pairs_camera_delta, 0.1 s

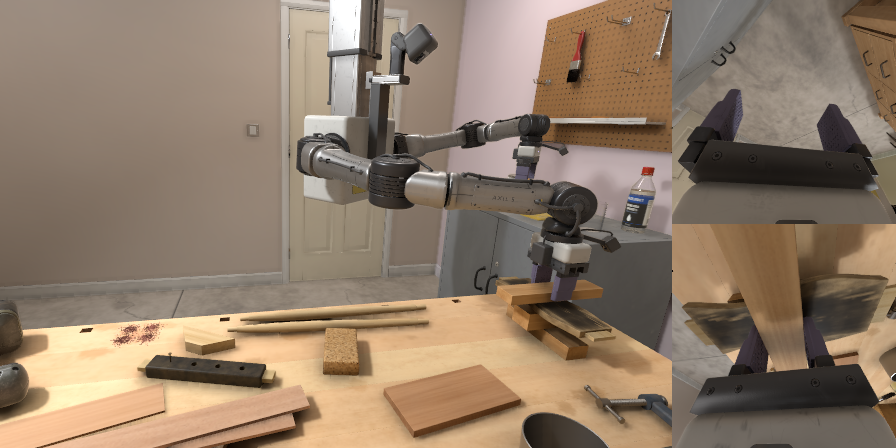R 427 127 730, -3 96 26, 22 26 -94, 44. L 663 -167 1288, -3 96 27, -62 19 -76, 94. Base. Camera 408, 3 -96 -27

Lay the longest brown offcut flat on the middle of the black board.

R: position x=+0 y=+0 z=+0 grip=-10 | L: position x=+0 y=+0 z=+0 | base forward=+0 left=+0 turn_left=+0.0
